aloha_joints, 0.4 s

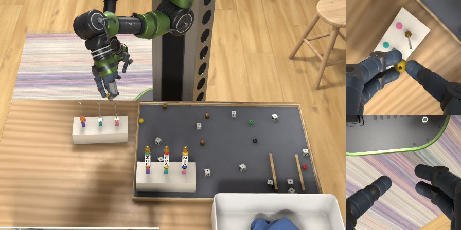R joints -21 -12 37 14 -64 10, 74 -199 548, 0 -1 -100, 100 0 0, 27, tips 0 -23 145, 12 22 147, -12 22 147. L joints -11 12 105 -42 -107 -112, 528 210 1007, -1 1 -100, 29 96 0, 4, tips 0 11 145, 12 -10 147, -12 -11 146. Torso joints 726. Base. Camera 1283 1043 2102, -54 -42 -73, -63 78 2
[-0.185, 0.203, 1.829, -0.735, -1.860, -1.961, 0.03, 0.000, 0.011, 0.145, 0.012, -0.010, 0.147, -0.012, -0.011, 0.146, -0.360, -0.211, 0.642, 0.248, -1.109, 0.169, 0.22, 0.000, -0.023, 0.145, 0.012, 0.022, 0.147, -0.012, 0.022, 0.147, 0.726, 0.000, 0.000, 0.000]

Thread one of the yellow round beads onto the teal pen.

[-0.232, 0.293, 1.718, -0.711, -1.807, -1.978, 0.00, 0.000, 0.006, 0.143, 0.012, -0.005, 0.145, -0.012, -0.007, 0.144, -0.362, -0.212, 0.644, 0.249, -1.108, 0.170, 0.22, 0.000, -0.023, 0.146, 0.012, 0.021, 0.147, -0.012, 0.021, 0.147, 0.726, 0.000, 0.000, 0.000]
